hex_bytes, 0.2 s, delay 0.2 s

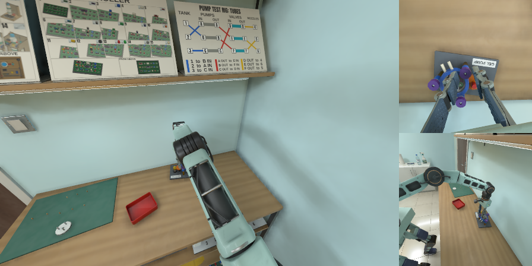R -113 642 654, 0 100 0, -86 0 -52, 32. Base. Camera 1536, 0 52 85, 100 0 0

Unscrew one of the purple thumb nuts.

8037FB814800800800C55800800800
